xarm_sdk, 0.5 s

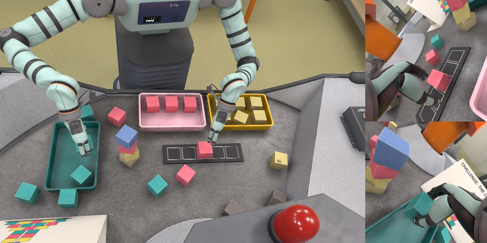R 559 -344 150, -1 0 -100, 99 12 -1, 45, tips 13 10 104, 17 67 105, 4 68 105. L 572 108 101, 1 0 -100, -85 52 -1, 55, tips 13 -6 105, 18 -73 106, 3 -74 105. Base. Camera 1037 -255 1031, -49 24 -84, 25 96 13
right.set_servo_cartesian([558.9, -344.4, 150.1, -179.2, -0.1, 96.9])
right.set_gripper_position(469)
right.move_thumb(12.7, 10.4, 104.5)
right.move_index(17.4, 67.3, 105.0)
right.move_middle(3.5, 67.6, 105.0)
left.set_servo_cartesian([572.1, 108.0, 101.4, -179.4, 0.5, -121.4])
left.set_gripper_position(575)
left.move_thumb(12.9, -6.0, 105.1)
left.move_index(17.5, -72.9, 105.7)
left.move_middle(3.4, -73.5, 105.0)
base.move(0.0, 0.0, 0.0)

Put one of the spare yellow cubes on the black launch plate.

right.set_servo_cartesian([653.1, -237.2, 204.5, -179.7, -0.1, 91.3])
right.set_gripper_position(311)
right.move_thumb(13.9, 28.4, 101.6)
right.move_index(17.4, 56.9, 104.0)
right.move_middle(3.7, 59.8, 103.1)
left.set_servo_cartesian([530.9, 146.2, 107.0, -180.0, 0.1, -149.3])
left.set_gripper_position(607)
left.move_thumb(12.9, -3.7, 104.3)
left.move_index(17.5, -74.6, 105.2)
left.move_middle(3.3, -74.5, 105.1)
base.move(0.0, -0.1, 0.0)
